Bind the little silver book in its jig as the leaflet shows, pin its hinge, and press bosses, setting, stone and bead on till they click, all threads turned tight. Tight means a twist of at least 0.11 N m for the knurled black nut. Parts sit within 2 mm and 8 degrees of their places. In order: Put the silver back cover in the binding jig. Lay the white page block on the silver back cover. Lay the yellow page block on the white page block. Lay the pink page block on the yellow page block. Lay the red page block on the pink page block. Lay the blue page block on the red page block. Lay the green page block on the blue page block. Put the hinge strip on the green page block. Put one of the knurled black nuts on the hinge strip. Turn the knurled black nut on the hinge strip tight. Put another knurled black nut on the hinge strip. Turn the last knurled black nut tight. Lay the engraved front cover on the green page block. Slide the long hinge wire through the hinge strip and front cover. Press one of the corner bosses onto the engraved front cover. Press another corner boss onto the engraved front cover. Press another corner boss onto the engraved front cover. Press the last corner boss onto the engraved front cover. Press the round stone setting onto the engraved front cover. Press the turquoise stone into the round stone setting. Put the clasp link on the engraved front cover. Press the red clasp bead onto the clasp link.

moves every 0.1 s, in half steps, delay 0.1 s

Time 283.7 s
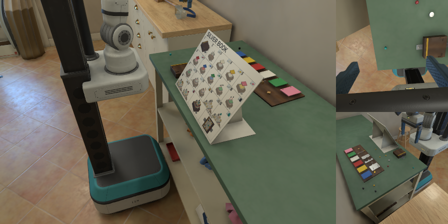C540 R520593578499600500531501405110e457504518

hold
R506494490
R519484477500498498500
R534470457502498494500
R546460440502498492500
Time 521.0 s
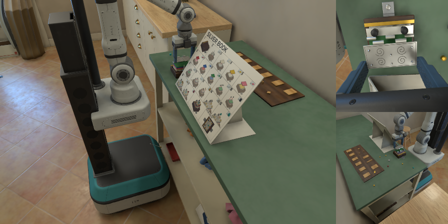C540 R518644523500600501595500532080e437547503

R500484500
hold
hold
hold
B498500500
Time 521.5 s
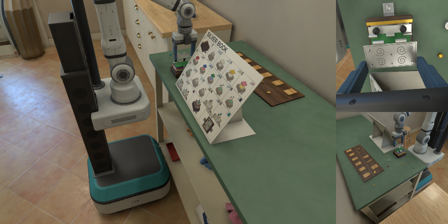C540 R518641523500600501595500532080e435547503

B493500500
B485500500
B476500500
B468500500
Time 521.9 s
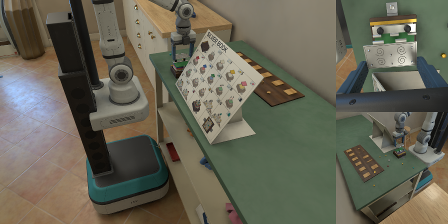C540 R515642522499600501595500532080e432547502

B462500500
B456500500
B450500500
B446500500
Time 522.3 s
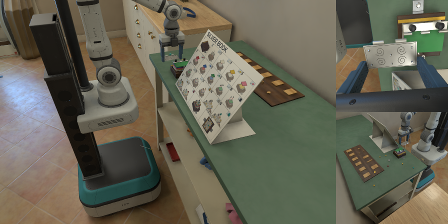C540 R500642517499600501595500532080e418547497

B443500501
B441500501
B441500501
B443500501
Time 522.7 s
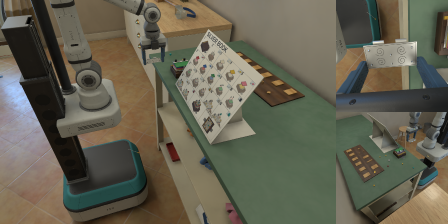C540 R477642510499600501595500532080e395547489

B445500501
B449500501
B454500501
B460500501
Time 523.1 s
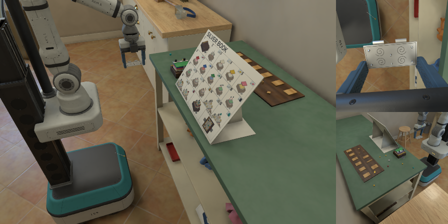C540 R455641503500600501595500532080e373547482

B467500501
B474500501
B482500501
B491500501
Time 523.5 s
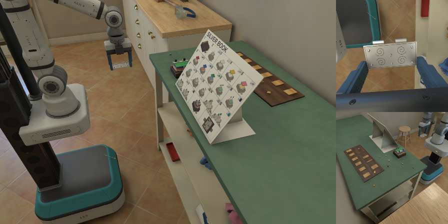C540 R442641498500600501595500532080e360547478

hold
hold
hold
R497522504496516499500 B500500500
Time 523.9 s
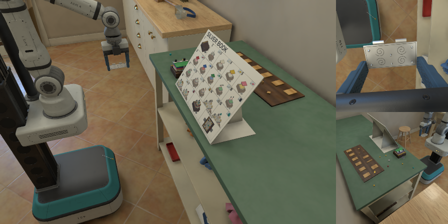C540 R440642498499600501595500532080e357547477

R499548510492532499500
R496576516486548498500
R493594519484560498500
R491604521482566499500
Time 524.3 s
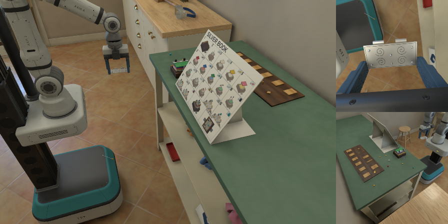C540 R439651499500600495599501512080e363547478

R489606519482566501500
R488608516481562503500
R486608516481558507500
R486608516480554509500
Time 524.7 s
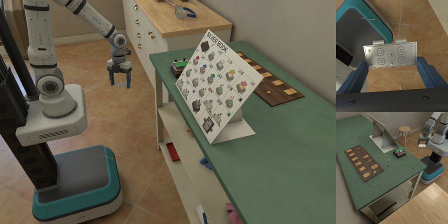C540 R437673503493598482594500465080e384549487

R486608516482552512500
R482606514482548514500
R482606514484542516500
R482606514485538518500
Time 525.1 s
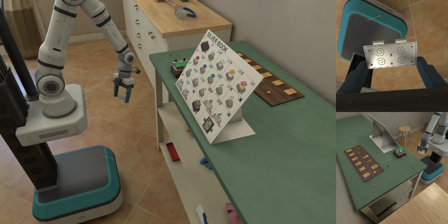C540 R434696506476593473574500433080e410560502

R482606512485534518500
R482606510485528518500
R481606507487524520500
R481606505489522521500
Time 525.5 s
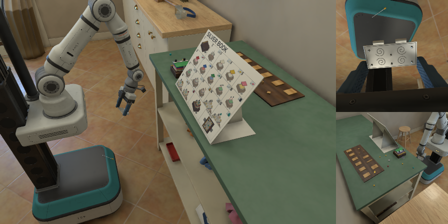C540 R430719509456585471555500417080e432581513

R481606505491520521500
R479606505491516519500
R479606503491514519500
R480606501492512517500
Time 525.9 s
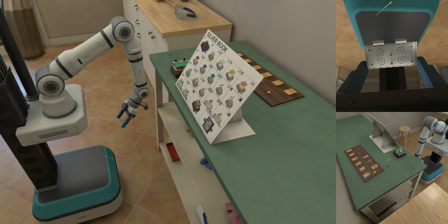C540 R426742510440574472543500409080e447607520

R480606501494510517500
R478606501494508515500
R478604501496508516500
R478604499496506516500
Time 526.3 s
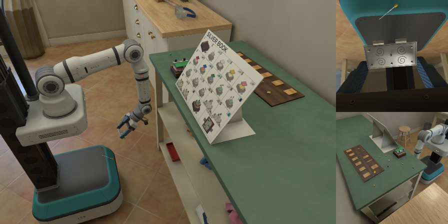C540 R422764511428564473535500406080e455635522

R478604499494504515500
R478598499494504513500
R480588497497502510500
R484568496499502506500
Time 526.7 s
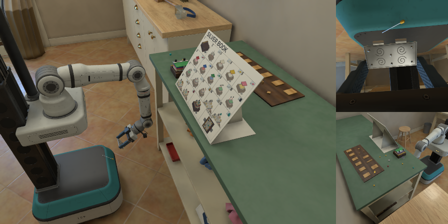C540 R417786511420554473532500405080e454663522

R490544499499500504500
R496524499500500502500
R498512500500500502500
hold
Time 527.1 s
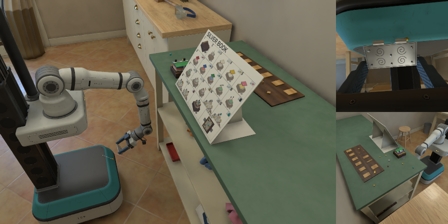C540 R415797510418550473531500405080e452676520

hold
hold
R486500500500482500500
R470504500500464500500
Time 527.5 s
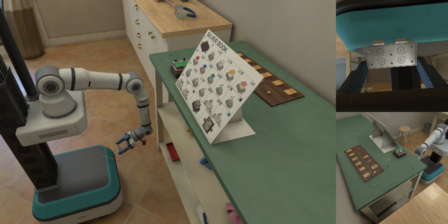C540 R415797510418550473531500405080e451677520

R455506502500446500500
R451506501502436500500
R451506503502434502500
R455506504500438502500
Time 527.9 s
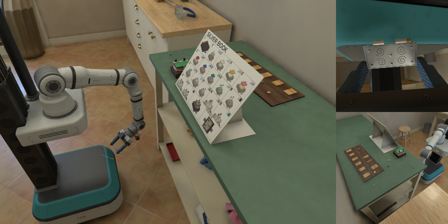C540 R407799510432550446563501422080e441677537

R465504505500454500500
R477502503502470500500
R490500503502484500500
R496500501500492500500
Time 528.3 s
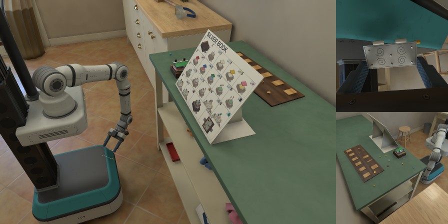C540 R399800511455550426586502449080e425678553

hold
R498500500
hold
hold
R485498490500496500500
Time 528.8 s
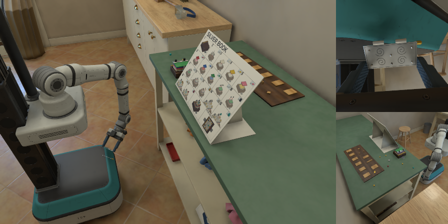C540 R398800511458550425588502452080e423678555

R469498477500492500500
R458500472500490500500
R454500469500490502500
R454498469500490500500
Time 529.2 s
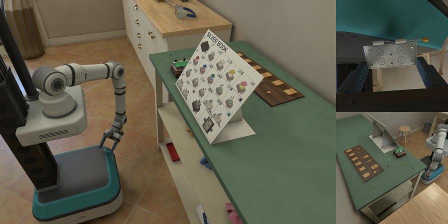C540 R393800507461550423590502456080e419678557

R456500470500492500500
R465504479500494500500
R477508489
R491508505500504500500
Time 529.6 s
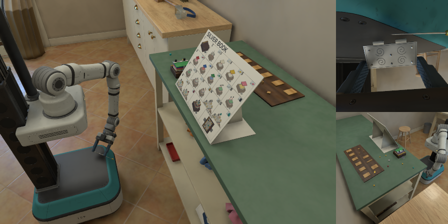C540 R384800501466550420592502462080e412680561

R503504519500512500500
R509502525500518500500
R510500526500520500500
R509500525500522500500
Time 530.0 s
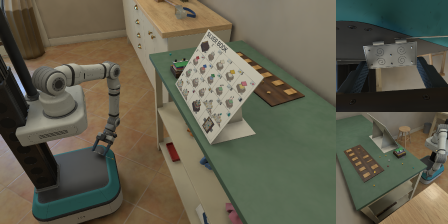C540 R384801504461550423589501455080e413681560

R511498524500524500500
R511500522500526500500
R513500522500526500500
R513500520500524500500
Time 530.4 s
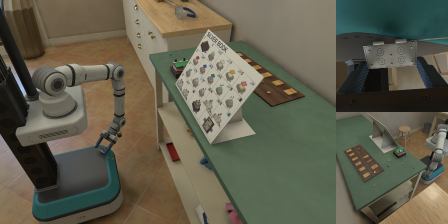C540 R386801509448550431580502441080e421680555

R516498518500524500500
R516500518500524500500
R516500518500524500500
R516500516500524500500
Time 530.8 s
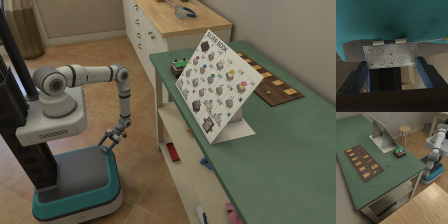C540 R389801513436550441568502427080e428680550

R518500515500526500500
R518500513500526500500
R520500513500524500500
R521498511500524500500
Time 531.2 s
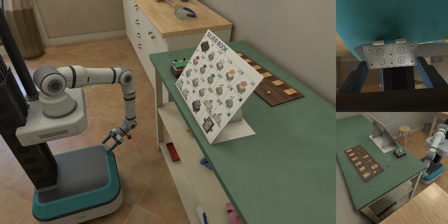C540 R393801517427550454554502416080e435680543

R521498511500524500500
R523500509500522500500
R525500506500520500500
R522500499500514500500
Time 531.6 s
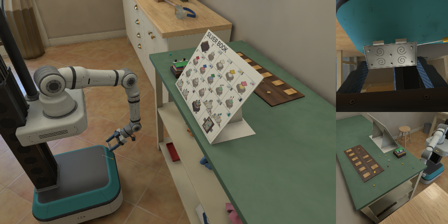C540 R398801519420550467539502408080e441680535

R519500495500508500500
R514500490
R510500485500502500500
R508498483
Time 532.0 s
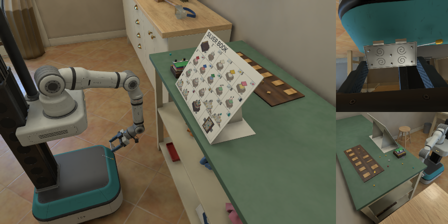C540 R402801518418550473532502405080e445680530

R506498483
R506500483
R507500481
R506500483
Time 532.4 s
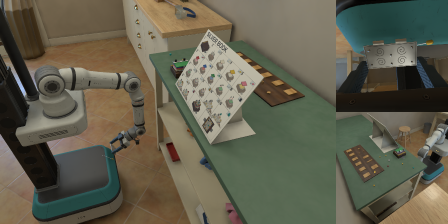C540 R403801515417550474531502405080e447680527

R506498483
R505498482
R504500484
R504500488
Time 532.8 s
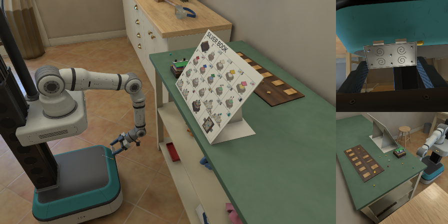C540 R405801511417550474531502405080e449680524

R506500489
R506498489
R504500488
R503500490
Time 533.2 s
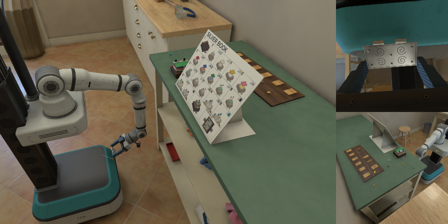C540 R406801508417550474531502405080e450680521

R503498490
R503490494
R504480501
R517474506503500492500
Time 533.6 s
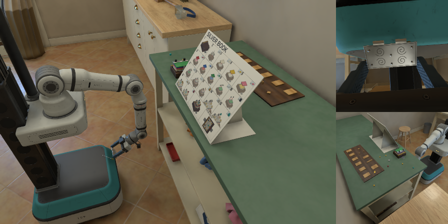C540 R406801506417550474531502405080e451679520

R533470509504500484500
R553462510508500475500
R569458510510500469500
R578454509511500465500
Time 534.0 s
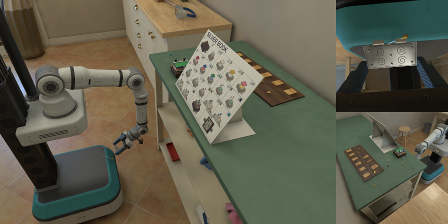C540 R413795508423559475531501405080e454668520

R574456508509500465500
R561464509508500471500
R546472506505500478500
R528482504504500486500
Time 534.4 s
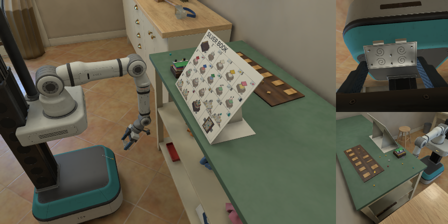C540 R428786510440578481531501405080e457648518

R514490502501500492500
R506498501
hold
hold
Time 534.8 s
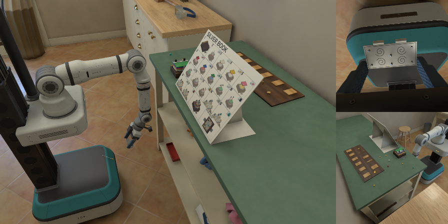C540 R432783510445582482531500405080e457643518

hold
R480504497499490504500
R457510492499478510500
R429518486494466515500
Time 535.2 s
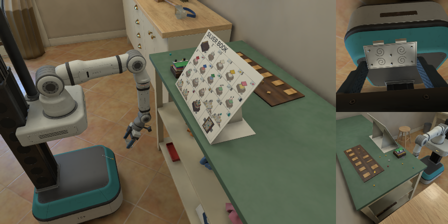C540 R429784510445581479536500407080e457644519

R412522481489458521500
R404524480487452520500
R404524480487450520500
R402522478485450520500
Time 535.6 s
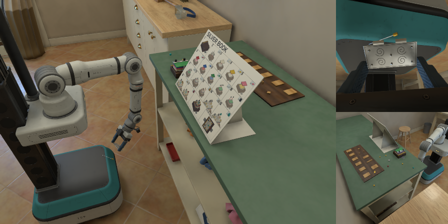C540 R411789506445570455563501423080e449654533

R404524478481450518500
R410524481482452516500
R418522482482456512500
R437524487485466508500
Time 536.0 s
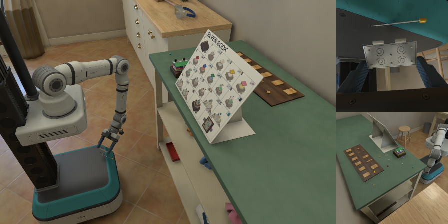C540 R391794502458556429587501450080e429668553

R457528490489478507500
R478528495495490503500
R492524499
R500516502
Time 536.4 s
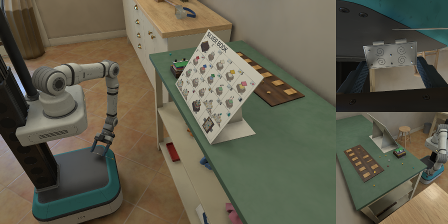C540 R383800500467550420593501463080e411679562

hold
R500502500
hold
hold
hold
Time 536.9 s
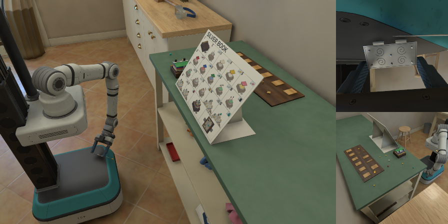C540 R383801500467550420593502463080e411681561

R503500508500502500500
R506500515500506500500
R507500521500514500500
R507500523500520500500
R509500523500522500500
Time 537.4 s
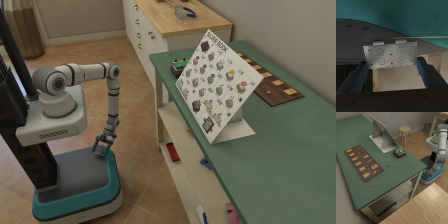C540 R384802503463550422591502458080e413681560

R509500523500522500500
R509500521500522500500
R509500520500524500500
R511500520500524500500
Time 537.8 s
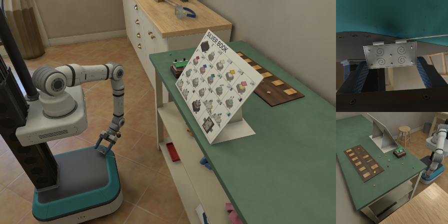C540 R386802508451550429583502444080e419680556

R514500518500522500500
R514498518500522500500
R514498516500524500500
R514500516500524500500
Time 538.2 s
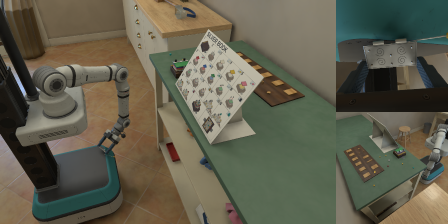C540 R389801512440550438572502431080e427680551

R514500514500522500500
R511500510500516500500
R507500507500510500500
hold
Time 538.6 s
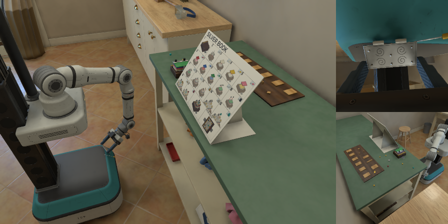C540 R391801515431550448561502420080e433680545

hold
hold
R502492500500490500500
R506486501500476500500
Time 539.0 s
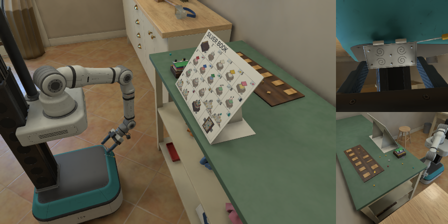C540 R392802515430550449559502419080e433680545

R513488506500452500500
R519492509498432500500
R522494513498420498500
R524494516500420498500
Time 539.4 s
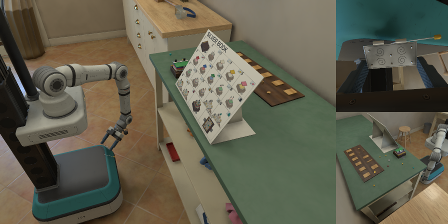C540 R394799516449550430581501442080e422678555

R520496515500434498500
R516496512500450498500
R509498507500470500500
R503498505500486500500
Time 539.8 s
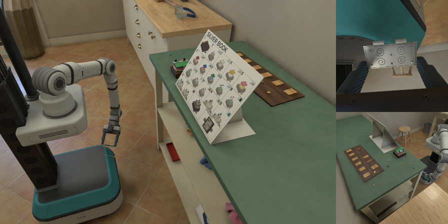C540 R398799519489550414599500487080e404677566

hold
hold
hold
R507500481500486500500
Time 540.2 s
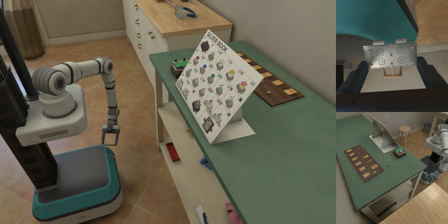C540 R399798519494550414600500493080e401677568

R512500459500468500500
R517500440500452500500
R520500432500444500500
R519500434500446500500
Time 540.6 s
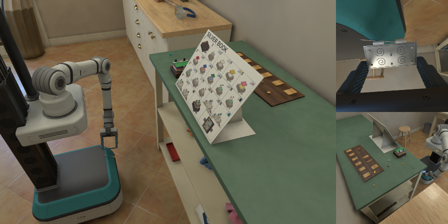C540 R402799510516550415598500519080e397677569

R516502446500454500500
R509506465500470500500
R505508482500484500500
R503510494
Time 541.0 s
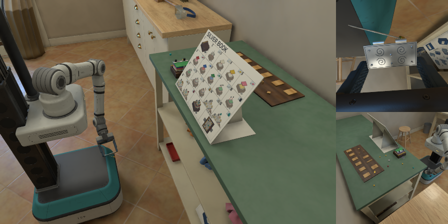C540 R405800500540550423589500546080e388681570

R500510498
R498508498
R500506500
hold
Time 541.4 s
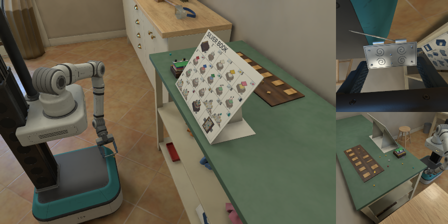C540 R405801499541550424588500547080e387683570

hold
hold
R496500499500512500500
R494500497500526500500
R494500497500534500500
